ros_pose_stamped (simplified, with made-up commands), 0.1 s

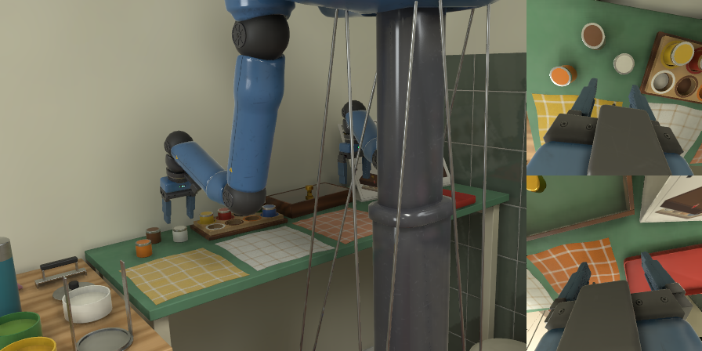R 472 -384 110, 1 0 -100, 0 -100 0, 94. L 543 234 92, 25 -2 -97, -4 -100 1, 60. Base. Camera -848 817 537, 82 -52 -22, -54 -84 -6
right_pose: {position: {x: 0.4718, y: -0.3836, z: 0.1101}, orientation: {x: 1.000, y: 0.000, z: 0.004, w: 0.002}}
right_gripper: {position: 0.0940}
left_pose: {position: {x: 0.5430, y: 0.2337, z: 0.0925}, orientation: {x: 0.992, y: -0.019, z: 0.128, w: 0.006}}
left_gripper: {position: 0.0599}
base: {forward: 0.0000, left: 0.0000, turn_left: 0.000}

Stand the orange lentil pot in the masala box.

left_pose: {position: {x: 0.5424, y: 0.2773, z: 0.0922}, orientation: {x: 0.992, y: -0.019, z: 0.128, w: 0.004}}
base: {forward: -0.0002, left: 0.0002, turn_left: 0.000}
